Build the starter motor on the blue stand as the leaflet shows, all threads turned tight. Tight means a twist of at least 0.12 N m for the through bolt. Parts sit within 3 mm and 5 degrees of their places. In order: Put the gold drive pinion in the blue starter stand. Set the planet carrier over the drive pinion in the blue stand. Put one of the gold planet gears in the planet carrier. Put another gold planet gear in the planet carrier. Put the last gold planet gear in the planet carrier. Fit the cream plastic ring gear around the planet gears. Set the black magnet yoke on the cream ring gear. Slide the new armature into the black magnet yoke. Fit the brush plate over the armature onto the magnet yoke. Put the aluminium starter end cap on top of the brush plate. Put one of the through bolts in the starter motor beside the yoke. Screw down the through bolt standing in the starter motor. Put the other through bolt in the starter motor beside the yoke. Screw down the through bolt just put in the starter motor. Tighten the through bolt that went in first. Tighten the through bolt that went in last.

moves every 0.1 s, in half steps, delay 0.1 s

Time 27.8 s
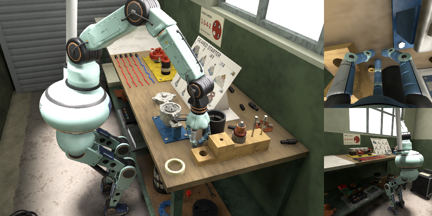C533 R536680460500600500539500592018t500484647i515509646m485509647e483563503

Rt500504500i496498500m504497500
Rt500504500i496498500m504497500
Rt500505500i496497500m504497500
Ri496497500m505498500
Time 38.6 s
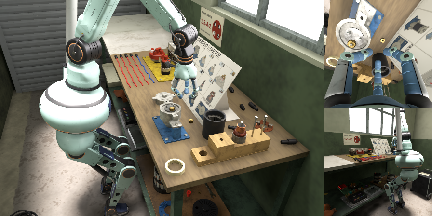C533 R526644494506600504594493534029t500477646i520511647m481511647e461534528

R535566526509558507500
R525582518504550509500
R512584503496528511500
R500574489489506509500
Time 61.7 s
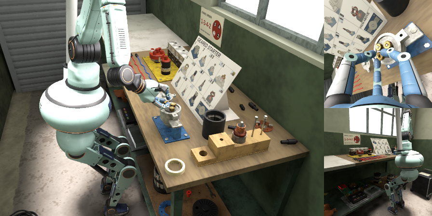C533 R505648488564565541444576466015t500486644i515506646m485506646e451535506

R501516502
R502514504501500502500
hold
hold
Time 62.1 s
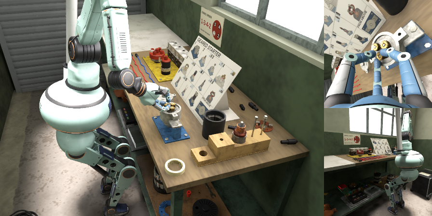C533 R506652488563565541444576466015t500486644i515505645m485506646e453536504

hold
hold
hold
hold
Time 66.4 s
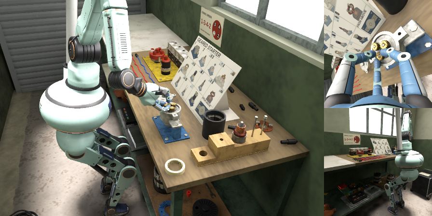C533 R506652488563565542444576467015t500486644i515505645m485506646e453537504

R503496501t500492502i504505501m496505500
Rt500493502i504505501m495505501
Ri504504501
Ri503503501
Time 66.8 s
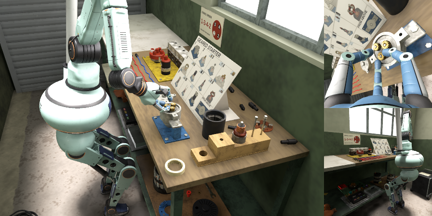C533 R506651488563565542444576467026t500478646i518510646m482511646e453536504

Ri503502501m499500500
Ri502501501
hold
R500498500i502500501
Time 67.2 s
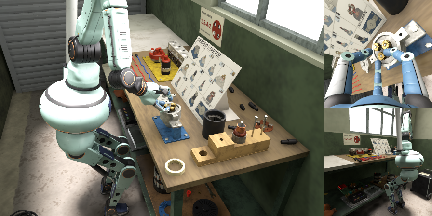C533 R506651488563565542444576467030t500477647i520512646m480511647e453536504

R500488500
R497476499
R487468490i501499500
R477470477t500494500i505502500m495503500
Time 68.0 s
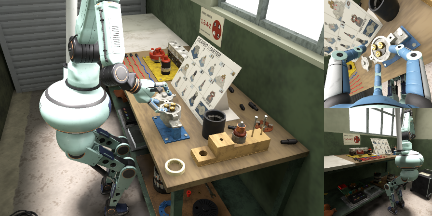C533 R503644478566565537442576470070t500455647i537521647m464521647e448534505

R510526426500528500500
R504524424499528498500
R503524425497530499500
R503524427497530499500
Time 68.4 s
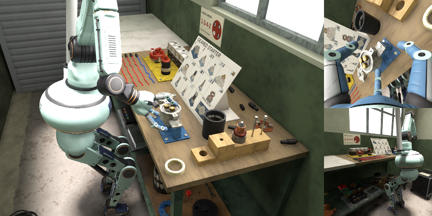C533 R504650461573564523438577483099t500442647i550529647m450529647e449538496

R503526425498530501500
R503526427498528501500
R501528428497528499500
R500530428497528499500
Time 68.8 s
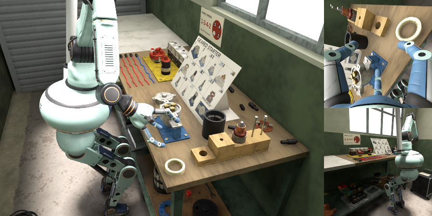C533 R505655444576565507436576496100t500442647i550529647m450529647e449543489

R498530435497526499500
R498532444500522500500
R507528456500516500500
R517524469498512501500
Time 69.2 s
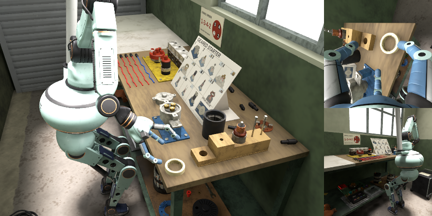C533 R505662430576564493436577507100t500442647i550529647m450529647e450549482

R519520483
R515514496
R511510500
R506506499
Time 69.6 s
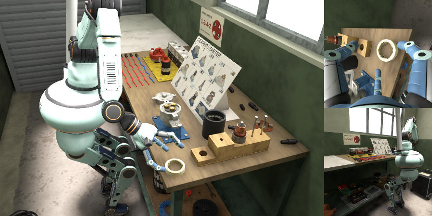C533 R509666427576564490436576509100t500442647i550529647m450529647e453553480

hold
R502502499
hold
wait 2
R510508498
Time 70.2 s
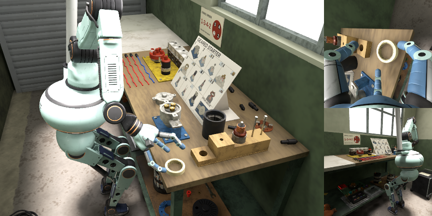C533 R510667427576564490436576509100t500442647i550529647m450529647e454554479

R520518496
R527526493
R530526494t500508500i496497500m505497500
R524522496t500514500i490494500m510494500
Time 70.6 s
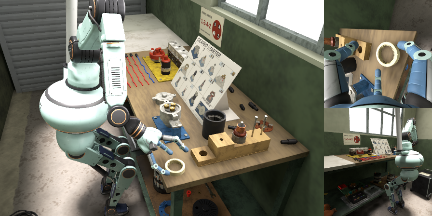C533 R513670426576564490436576509100t500442647i550529647m450529647e456557478

R519516498t500512500m510494500
R508508499i490495500m510494500
R502502499t500504500i500501500m500501500
Rt500505500m499502500
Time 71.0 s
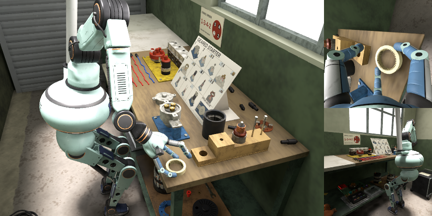C533 R517674425576564490436576509079t500455647i543524647m458523647e459560477

Rt500502499i496499499m504499499
Rt500503499i492496499m509496499
Ri492496499
Rt500503499i491496499m509496499
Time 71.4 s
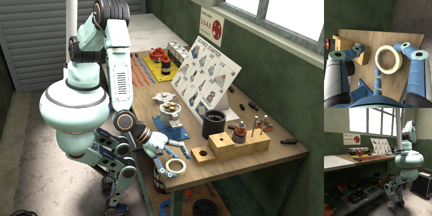C533 R517674425576564490436576509076t500458646i543524647m458523646e459560477

R500500500t500502500
hold
Rt500501500
hold
hold
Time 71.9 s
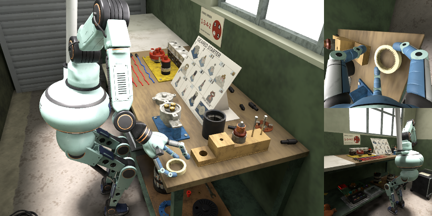C533 R517674425576564490436577509073t500461646i542522646m459521646e459560477

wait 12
R500476500
R501450502
R501424508
R504408520500498500500
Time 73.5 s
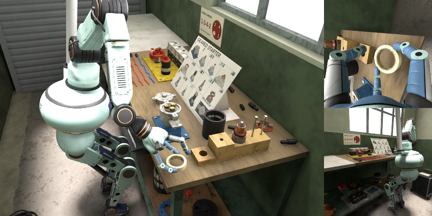C533 R517667426576564490436576509072t500462646i542522646m459521646e458557479

R507410551500484500500
R510424583500470500500
R506442604501460502500
R501456613501456502500
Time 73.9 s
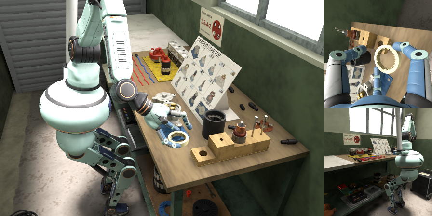C533 R519648439576565500435576499072t500462646i542522646m459521646e454544492

R495468620501456502500
R490478619501456502500
R483484618501456502500
R480486615501458502500
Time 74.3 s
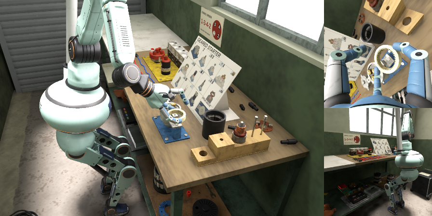C533 R517642466571566524438575478072t500462646i542522646m459521646e452536503

R481490602501466502500
R482496584500474500500
R488506553500486500500
R498514525
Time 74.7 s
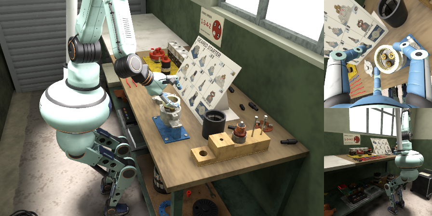C533 R513640487564567538444574464072t500462646i542522646m459521646e450532512

R501512508
R501508502
hold
R500502500
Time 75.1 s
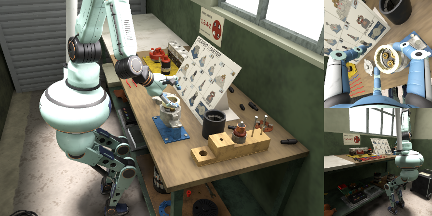C533 R513643489564567539444574464072t500462646i542522646m459521646e451532512

hold
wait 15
R498506501
R498510501501498502500
R500512500
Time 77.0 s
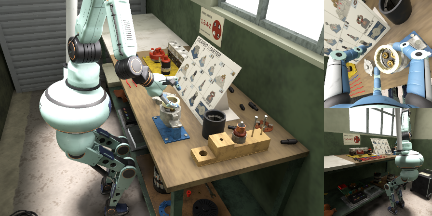C533 R513643488564567539444574464072t500462646i542522646m459521646e451532512

R500512500500500500500
R500514500
R500516500
R500516500
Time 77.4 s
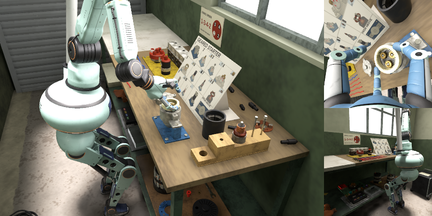C533 R512646489563567539444574464072t500462646i542522646m459521646e452534510

R500514500
R500508500
hold
hold
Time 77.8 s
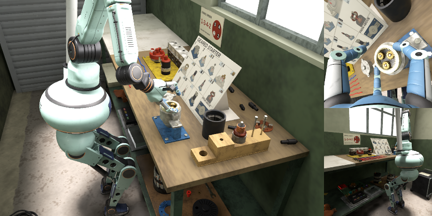C533 R512649488563567539444574464072t500462646i542522646m459521646e454535508

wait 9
R500498500t500499500i492498499
R501496502t500494501i496501500m503501500
Rt500486501i503505500m496505500
R503498501t500483501i507507500m492507500
Rt500487500i507506500m492507500
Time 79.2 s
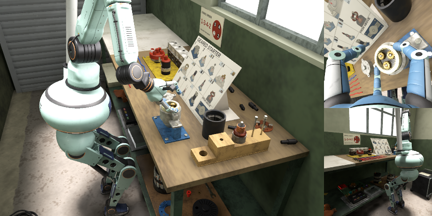C533 R512648489563567539444574464078t500456647i543523647m457522646e454535508

R500498500m495504500
Ri502501500
hold
hold
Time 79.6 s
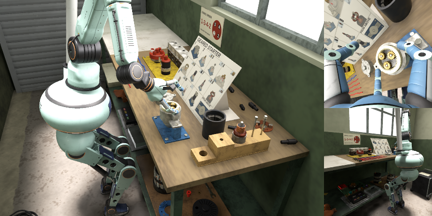C533 R513648489563567539444574464098t500443647i549529647m451528647e454535509

R504476498
R510454498497498499500t500497500i503501500m497502500
R525448498488484497500
R540454498478466494500
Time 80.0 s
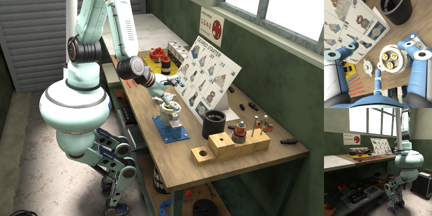C533 R514642488563567539445574461101t500442647i551529647m449529647e452533512

R544472501472452495500i501501500
R541488504468444496500
R534498503469442498500
R527504502468442501500
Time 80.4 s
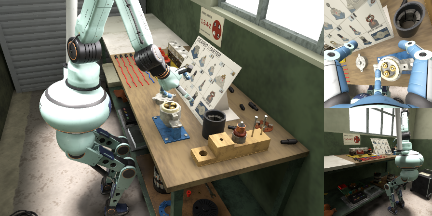C533 R523637489549575545468563429104t500440647i552530647m448530647e454533515

R525508498468442501500
R525508493468440503500
R524508485468442503500
R526508480467442503500
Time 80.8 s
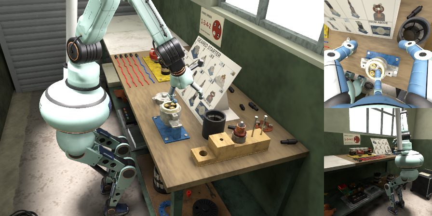C533 R528639488527587542505543410104t500440647i552530647m448530647e460536514

R529506477467442503500
R536502472467442503500
R545498468465444504500
R556498467464444502500
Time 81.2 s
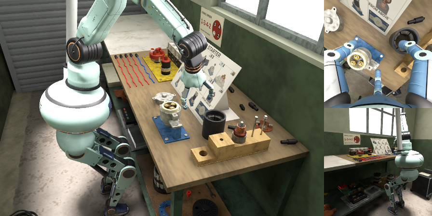C533 R534640482509596527545520413104t500440647i552530647m448530647e467541514

R570500470466446502500
R580506474467448503500
R575528492477464501500
R558546508487480501500
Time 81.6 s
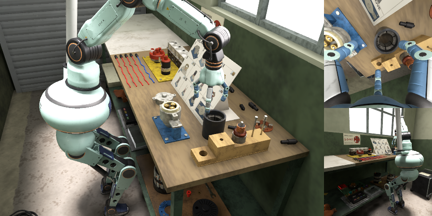C533 R549641475500600504575502434104t500440647i552530647m448530647e477549514

R532544508494492501500
R511534504
R501520502
R500510500
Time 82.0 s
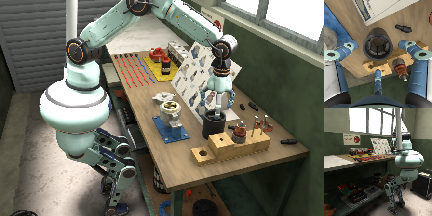C533 R555649476499600500579500439104t500440647i552530647m448530647e483557514

R500504500
hold
hold
hold
R498514501
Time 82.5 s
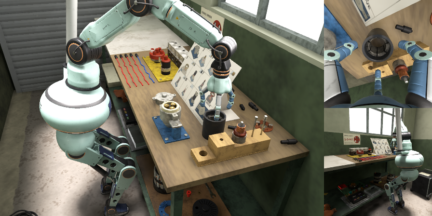C533 R555650476500600500579500439104t500440647i552530647m448530647e484557514

R498530501
R500540500
R500542500
R500536500
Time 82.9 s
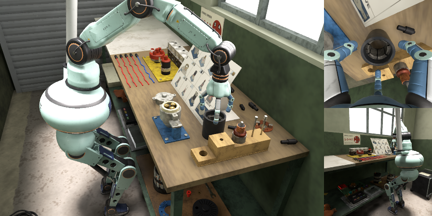C533 R555654476500600500579500439104t500440647i552530647m448530647e485559513

R498526501
R500514500
hold
hold
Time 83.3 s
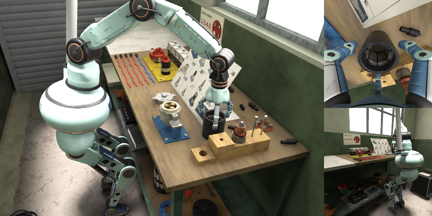C533 R555662476500600500579500439104t500440647i552530647m448530647e486561513

Rt500506500i496498500m504497500
hold
Ri496498500m505497500
Ri496498500m505498500
Ri496498500m505498500
